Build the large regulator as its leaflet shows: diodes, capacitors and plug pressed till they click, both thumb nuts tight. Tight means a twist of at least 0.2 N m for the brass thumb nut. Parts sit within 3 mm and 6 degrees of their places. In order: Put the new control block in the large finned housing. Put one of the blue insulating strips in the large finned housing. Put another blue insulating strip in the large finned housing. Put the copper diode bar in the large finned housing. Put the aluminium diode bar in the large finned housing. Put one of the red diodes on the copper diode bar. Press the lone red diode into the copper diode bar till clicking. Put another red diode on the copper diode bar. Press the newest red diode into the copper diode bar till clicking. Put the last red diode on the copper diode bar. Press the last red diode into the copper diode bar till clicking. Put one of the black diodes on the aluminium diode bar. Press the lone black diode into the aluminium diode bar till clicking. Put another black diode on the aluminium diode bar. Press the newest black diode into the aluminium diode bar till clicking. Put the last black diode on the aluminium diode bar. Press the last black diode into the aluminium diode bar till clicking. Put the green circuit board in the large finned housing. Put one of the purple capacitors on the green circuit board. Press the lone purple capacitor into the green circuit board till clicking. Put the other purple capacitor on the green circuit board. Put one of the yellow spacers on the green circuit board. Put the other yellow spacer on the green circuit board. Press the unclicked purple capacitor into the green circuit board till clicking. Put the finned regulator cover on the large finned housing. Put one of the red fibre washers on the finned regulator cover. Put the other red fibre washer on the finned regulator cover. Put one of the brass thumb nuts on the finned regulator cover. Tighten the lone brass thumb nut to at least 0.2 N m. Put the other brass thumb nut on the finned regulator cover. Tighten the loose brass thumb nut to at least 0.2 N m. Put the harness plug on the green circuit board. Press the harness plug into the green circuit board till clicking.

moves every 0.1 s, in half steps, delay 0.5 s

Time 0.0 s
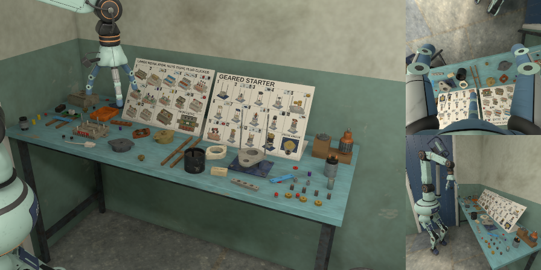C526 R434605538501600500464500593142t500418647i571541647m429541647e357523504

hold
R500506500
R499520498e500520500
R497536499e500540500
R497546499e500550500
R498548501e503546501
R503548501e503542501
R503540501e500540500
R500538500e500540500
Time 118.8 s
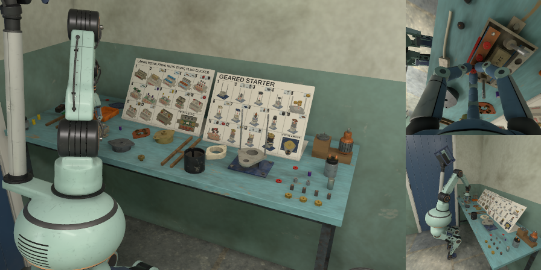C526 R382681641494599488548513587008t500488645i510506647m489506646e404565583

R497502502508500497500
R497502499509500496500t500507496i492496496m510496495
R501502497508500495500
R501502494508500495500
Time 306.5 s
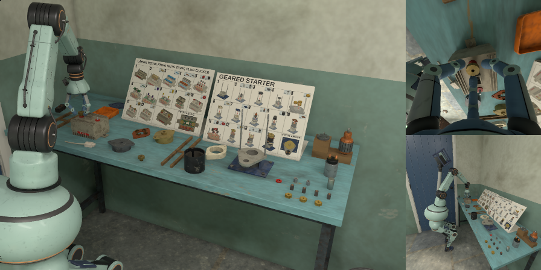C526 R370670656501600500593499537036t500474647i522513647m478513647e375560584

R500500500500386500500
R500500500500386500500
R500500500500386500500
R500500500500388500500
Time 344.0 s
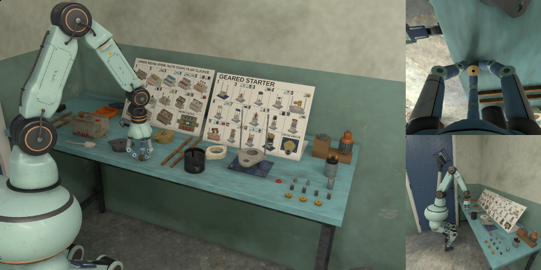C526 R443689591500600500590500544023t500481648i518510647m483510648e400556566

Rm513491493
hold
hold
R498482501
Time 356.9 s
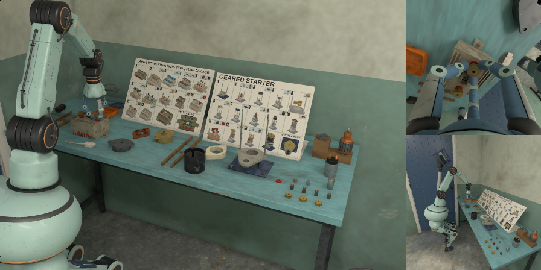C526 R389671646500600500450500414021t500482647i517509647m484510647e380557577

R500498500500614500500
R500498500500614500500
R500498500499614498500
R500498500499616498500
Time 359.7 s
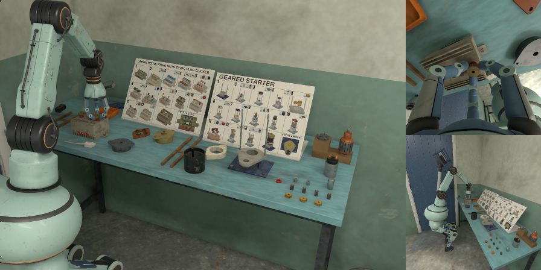C526 R390671646500600500521500402023t500480646i517509647m482509647e381557578

hold
R499500498500474500500
R499500498500428500500
R500498500500396500500
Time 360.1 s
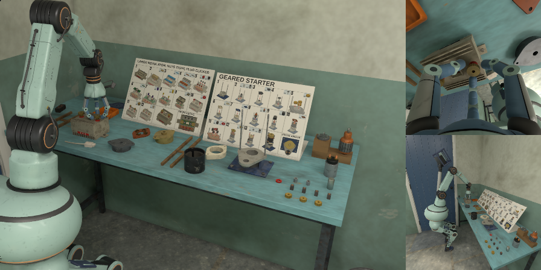C526 R390670646500600500521500402036t500474646i522513646m477512646e380557577

R501498502501388502500
R500500500501386502500
R500500500500386500500
R500500500500384500500
R500500500498386501500
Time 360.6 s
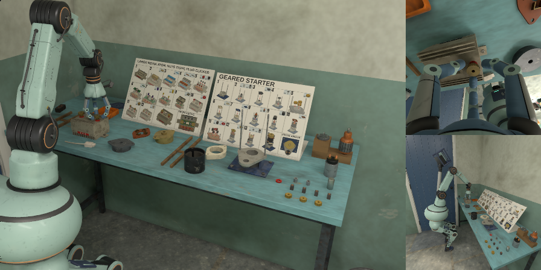C526 R389670646500600500545500411036t500474646i523513646m477513647e380557577

R500500500498386501500
R500500500500384500500
R500500500501386502500
R500500500501386502500
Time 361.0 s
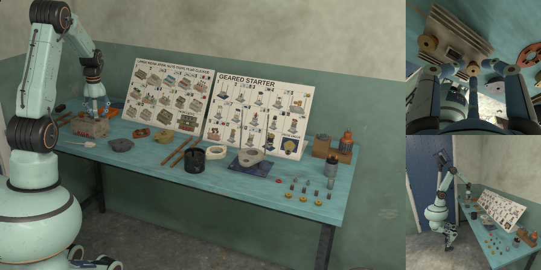C526 R389670646500600500594500465036t500474646i523513646m477513647e380556577

R500500500500386500500
R500500500500384500500
R500500500498386501500
R500500500500386500500
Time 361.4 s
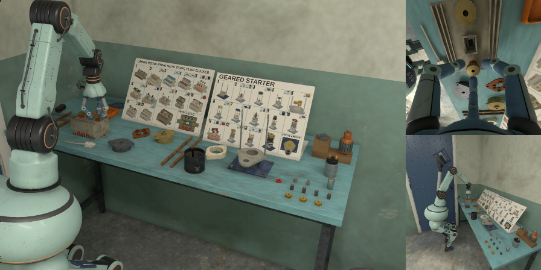C526 R389670646500600500582500557036t500474646i523513646m477513647e380556577

R500500500500386500500
R500500500500386500500
R500500500500384500500
R500500500500384500500
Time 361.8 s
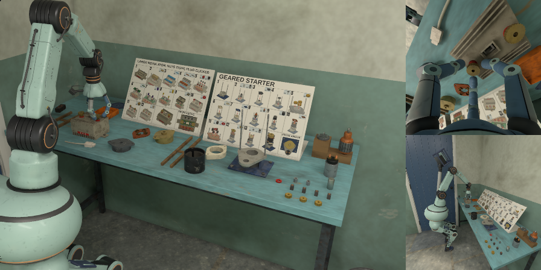C526 R389670646500600500509500600036t500474646i523513646m477513647e380556577

R500500500500384500500
R500500500500386500500
R500500500498386501500
R500500500498384501500
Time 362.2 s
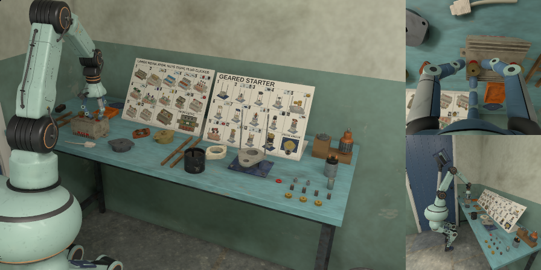C526 R389670646500600500431500572036t500474646i523513646m477513647e380556577

R500502500500386500500t500504500i496498500m504498500
R500504500501386502500
R500502500501410502500t500504500i496498500m504498500
R500502500500456500500t500504500i496498500m504497500
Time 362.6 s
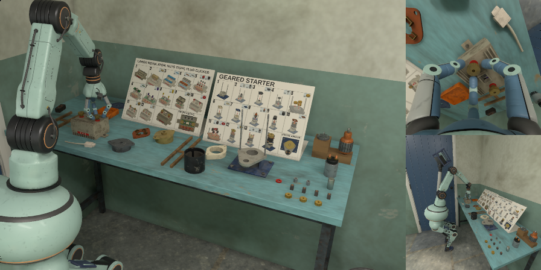C526 R389670646500600500400500494036t500474646i523513646m477513647e380556577

R500500500t500504500i496498500m504497500
Rt500504500i496498500m504497500
Rt500499500i499500500m502499500
R500500500500526500500t500506497i492495496m508495496
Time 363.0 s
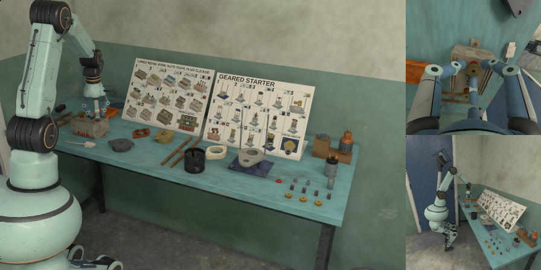C526 R389671646500600500440500420031t500477646i520512646m480512647e380557578

R500500500500572500500t500512494i485491491m516491491
R500500500502604499500t500516492i479489487m520488487
R500500500502614499500i480490488
R500498500500616500500i480491489m519487488
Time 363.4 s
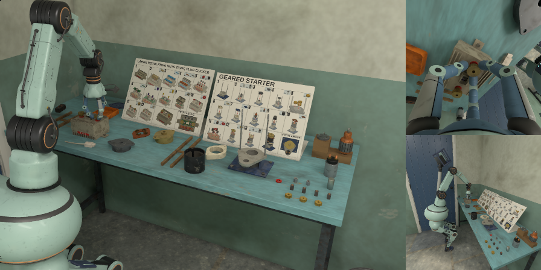C526 R389671646500600500456500410023t500480647i517510647m483510647e380557578

R500498500500614500500i480492489
R500498500499616498500m518487488
R500498500499614498500t500514494
R501498502500614500500
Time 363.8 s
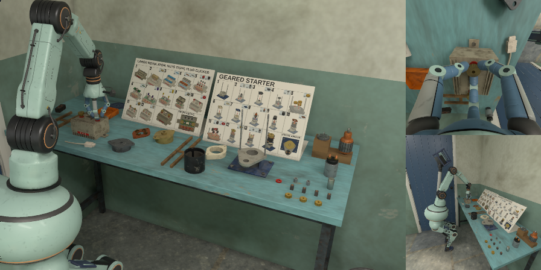C526 R389671646500600500415500448020t500482645i516507646m485510646e380557577

R501498502500614500500
R500498500500614500500i479493489
R500500500500614500500
R501500502500614500500
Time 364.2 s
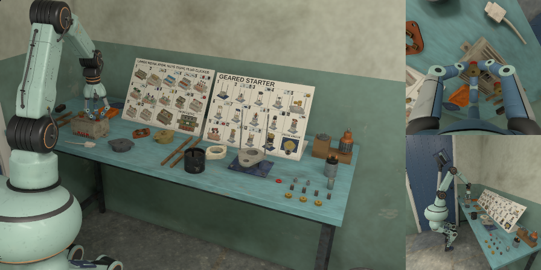C526 R389671646501600500405500531020t500482645i516507646m485510646e380557577

R501498502500616500500
R500498500502616499500
R500500500502614499500
R502500499500612500500
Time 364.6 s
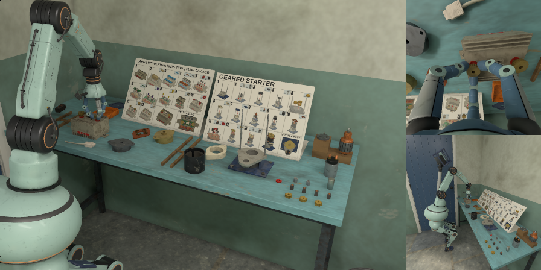C526 R389671646500600500462500592020t500482646i516508646m485509646e380557578

R503498501500616500500t500514493i479494489m518486488
R500498500499616498500
R500500500499614498500
R502500499500616500500
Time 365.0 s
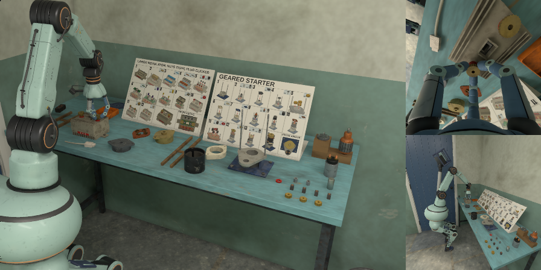C526 R389671646500600500545500589020t500482646i516508646m485509646e380557578

R502498499502616499500
R501498497502616499500
R499498498500614500500
R499498498500614500500i481493490m520488488
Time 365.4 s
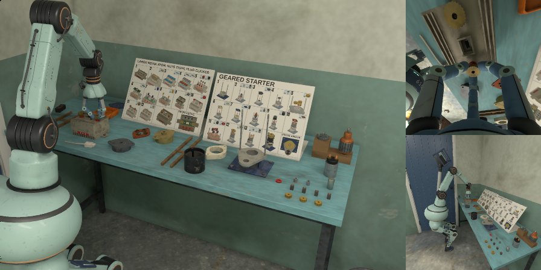C526 R389671646500600500594500534020t500482646i515509646m484509646e380557578

R499500498499614498500
R499498498499590498500t500507497i490496496m510494495
R500498500500544500500t500499500i499500500m500499500
Rt500498500i501501500m498501500
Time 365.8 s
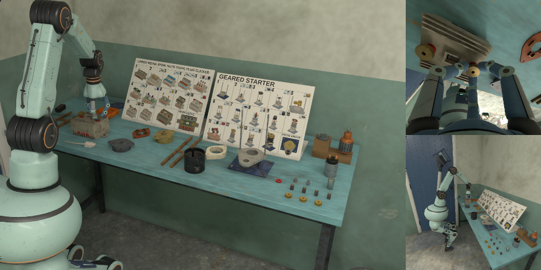C526 R390671646500600501581500441020t500482646i515509646m483508646e380557578

R499498498t500496500i503502500m496501500
Rt500494500i505503499m495502499
Rt500494500i506504500m496503500
Rt500497500i504502500
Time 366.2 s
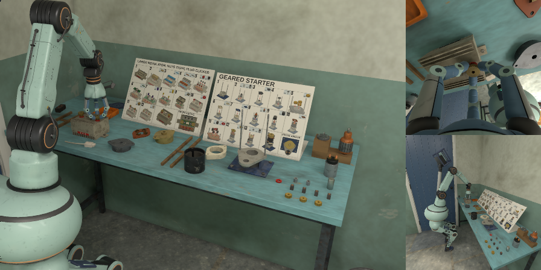C526 R390671646500600500522500403021t500482646i515509646m483509646e380557578

hold
hold
hold
R500500500500474500500
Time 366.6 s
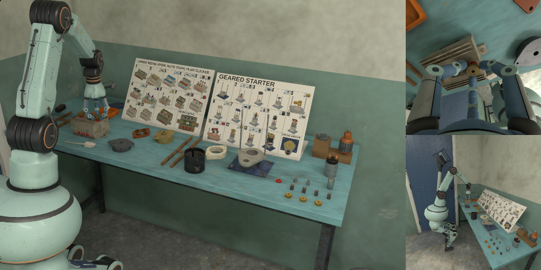C526 R389671646500600500521500402030t500476646i519511646m479511646e380557577

R500498500500428500500
R500498500500396500500
R500498500500386500500
R500500500500386500500
R500500500498386501500
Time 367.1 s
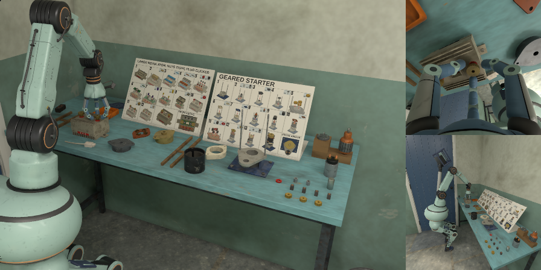C526 R389671646500600500523500403035t500474646i522513646m478513646e380557577

R501500502498386501500
R501500502501386502500
R500500500501384502500
R499500498500384500500
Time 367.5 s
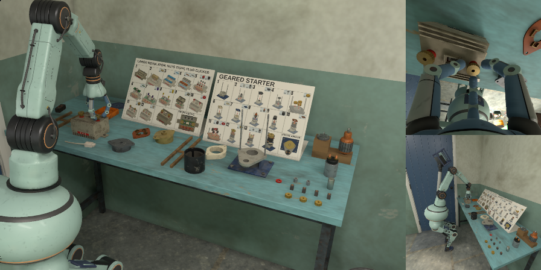C526 R389670646500600500584500446035t500474646i522513646m478513646e380556577

R500500500500384500500
R500500500500388500500
R500500500498388501500
R500500500498384501500
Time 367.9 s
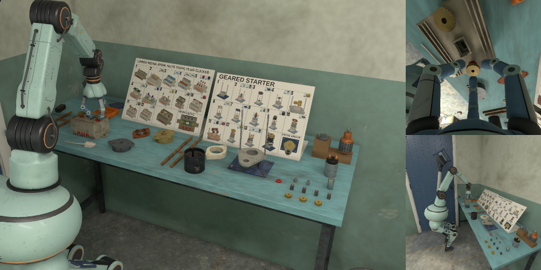C526 R390670646500600500596500528035t500474646i522513646m478513646e380557577

R501500502500386500500
R500500500500386500500
R500500500500386500500
R500500500501386502500
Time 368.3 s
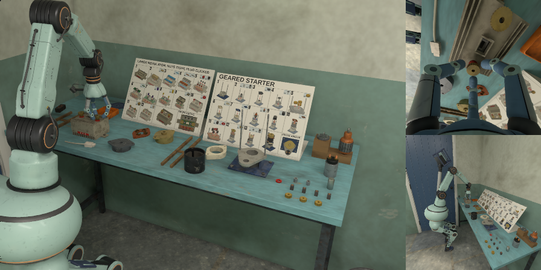C526 R389670646500600500541500591035t500474646i522513646m478513646e380556577

R500500500498384501500
R500500500500384500500
R500500500500384500500
R500500500500386500500
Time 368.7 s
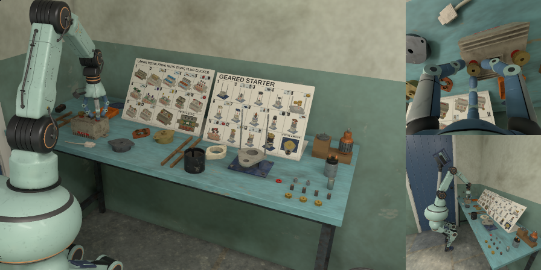C526 R390670646500600500457500590035t500474646i522513646m478513646e380557577

R500500500500388500500
R500500500500386500500
R500502500500386500500t500504500i497498500m504498500
R500504500500384500500
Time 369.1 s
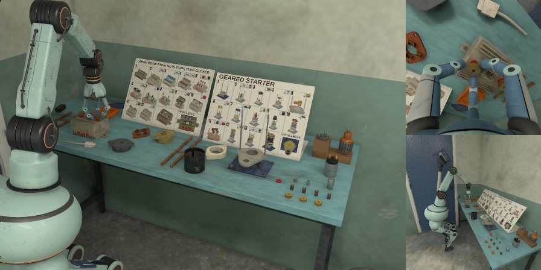C526 R390670646500600500407500536035t500474646i522513646m478513646e380557577

R500502500498412501500i497498500m504498500
R500500500498458501500t500504500i497498500m504498500
Ri497498500m504498500
Rt500504500i497498500m504498500
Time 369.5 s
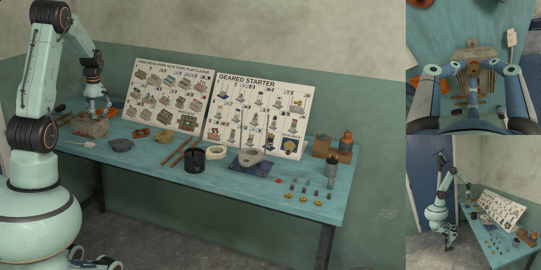C526 R390670646500600500418500443035t500475646i522513646m478513646e380556577

Rt500499501i496498501m500500499
R500502500502526499500t500501500i499500500m502499499
R500502500502572499500t500506497i492496496m509495495
R500500500500604500500t500512495i487493492m516491492
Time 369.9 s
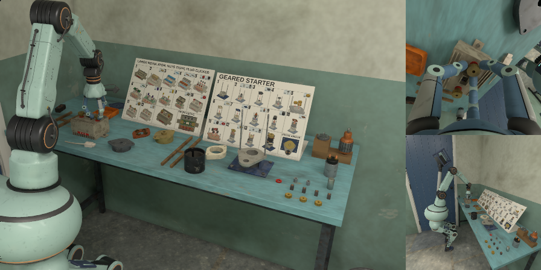C526 R390671646500600499456500410025t500480646i518510646m482510647e380557578

R500500500500612500500t500512494i484492491m517489491
R500498500500614500500t500513494i482492490m518488490
R500498500500614500500t500514493i480492489m519487488
R500498500500614500500
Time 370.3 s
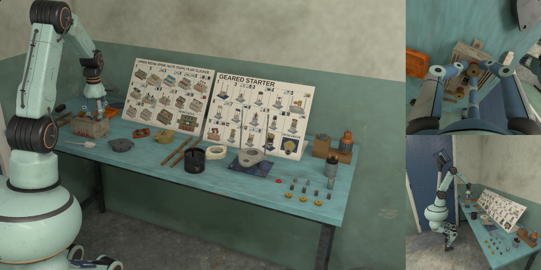C526 R390671646500600500450500413024t500480647i517509647m483510647e380557578

R500498500499616498500
R500498500499614498500i480493489
R500498500500614500500
R501498502500616500500
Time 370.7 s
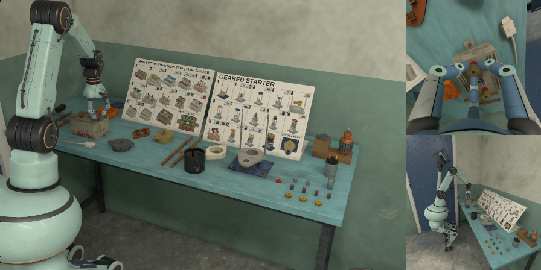C526 R390671646500600500401500487020t500483646i517507646m485510646e381557578

R501498502500614500500
R501498502502616499500
R501498502502616499500
R501498502500616500500i479494489m518486488
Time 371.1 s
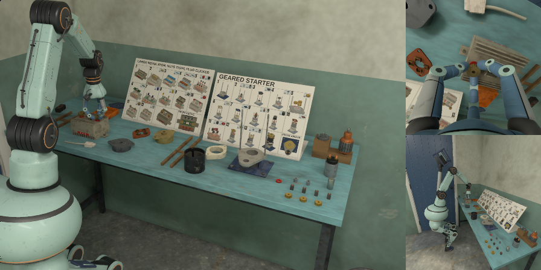C526 R389671646500600500426500568020t500483646i517507646m485510646e380557578

R501498502500614500500
R501498502500614500500
R502498499500614500500
R502498499500616500500
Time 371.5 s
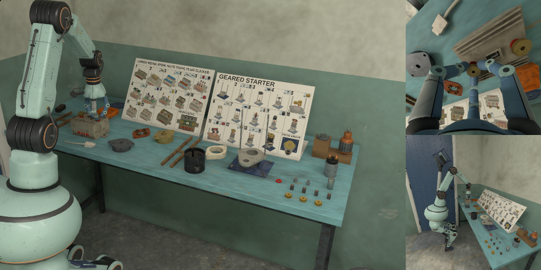C526 R389671646500600500504500600020t500483646i517507646m485510646e380557578

R502498499499614498500
R502498499499616498500
R502498499500614500500
R502498499502614499500i480495490m519487488
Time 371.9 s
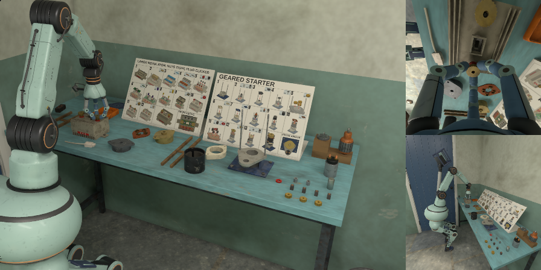C526 R389671646500600500571500570020t500482646i516507646m485509646e380557578

R500498500501616497500
R500498500499618498500
R500498500500614500500
R499498498500590500500t500507497i490497496m511493495
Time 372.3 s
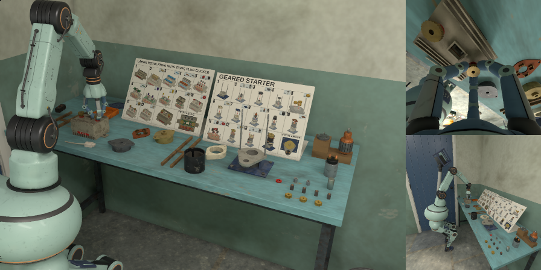C526 R389671646500600500600500491020t500482646i516507646m485509646e380557578

R499498498500542500500t500499500i500499500m501500500
Rt500498500i502501500m498501500
R500498500t500496500i503502500m496502500
R500498500t500494500i504504500m495502500
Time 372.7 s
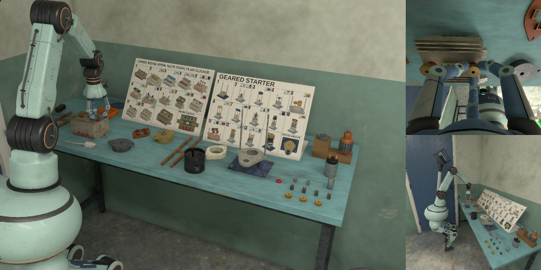C526 R390671646500600500548500412020t500482646i516508646m484509646e380557578

Rt500494500i504505500m495502500
Rt500496500i503503500
Ri502502500
hold
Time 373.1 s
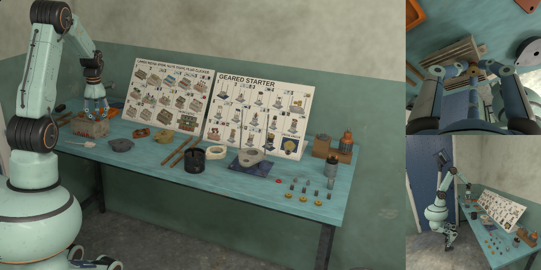C526 R389671646500600500521500402024t500480646i518508646m483511647e381557578

hold
R500500500500474500500
R500498500500428500500
R500498500500398500500
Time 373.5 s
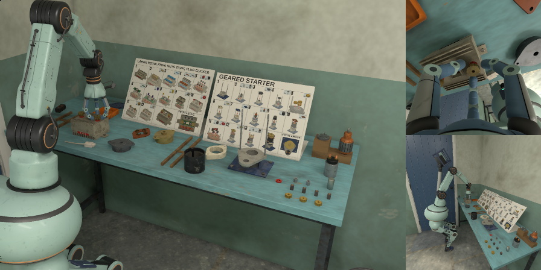C526 R389671646500600500521500402035t500474646i522512646m478512647e380557578

R500500500500386500500
R500500500500384500500
R500500500501386502500
R500500500499384503500
R500500500498384501500
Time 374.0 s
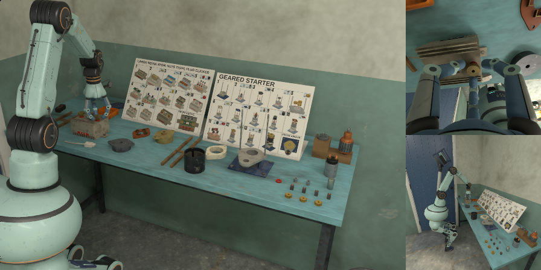C526 R389671646500600500553500415036t500474646i523513646m477513647e380557578

R500500500500384500500
R500500500501386502500
R500500500501386502500
R500500500500386500500
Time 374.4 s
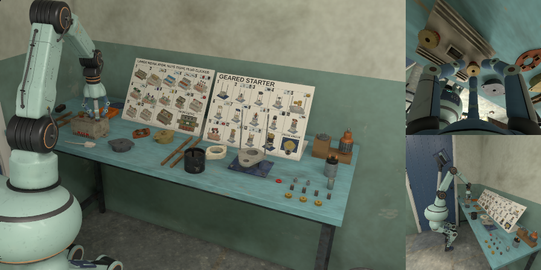C526 R389671646500600500599500485036t500474646i523513646m477513647e380557577

R500500500500386500500
R500500500500388500500
R500500500500386500500
R500500500500384500500
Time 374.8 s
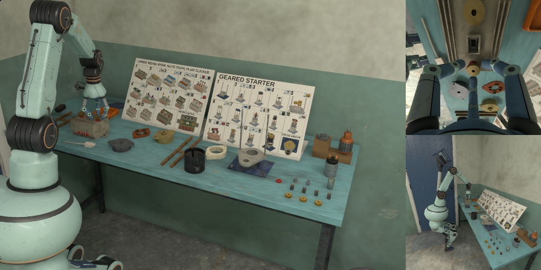C526 R389671646500600500582500558036t500474646i523513646m477513647e380557577

R500500500498384501500
R500500500498384501500
R500500500500386500500
R500500500500384500500
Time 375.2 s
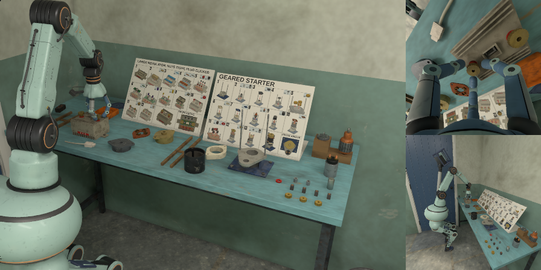C526 R389671646500600500500500600036t500474646i523513646m477513647e380557577

R500500500500386500500
R500500500500386500500
R500500500501384502500
R500500500501384502500
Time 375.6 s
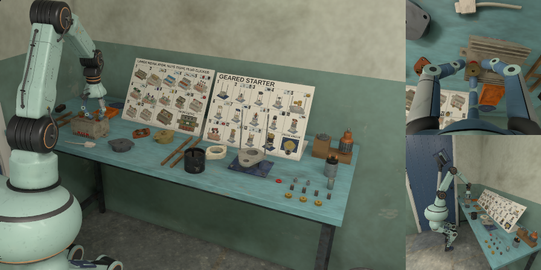C526 R389671646500600500423500564036t500474646i523513646m477513647e380557578

R500500500500386500500t500504500i496498500m504498500
R500502500500386500500
R500504500500410500500i496498500m504498500
R500502500500458500500t500504500i496498500m505498500
